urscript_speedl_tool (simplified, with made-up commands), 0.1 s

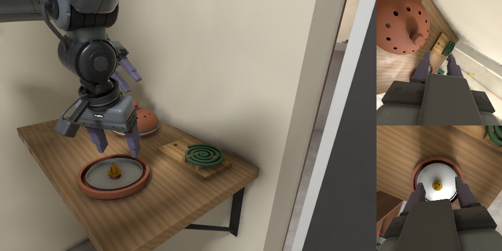R -140 254 469, 7 94 33, 98 0 -21, 67. L -163 177 726, 67 68 -30, 67 -73 -15, 39. Base. Camera 335, 1 39 92, 100 -3 0

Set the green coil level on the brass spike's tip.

right: speedl(in_tool([0.103, 0.166, -0.001, -0.11, -0.26, 0.44]), a=5)
right: rq_move(0)
left: speedl(in_tool([0.010, -0.046, 0.038, 0.43, 0.26, 0.44]), a=5)
left: rq_move(115)
set_base([0.000, 0.000, 0.00])
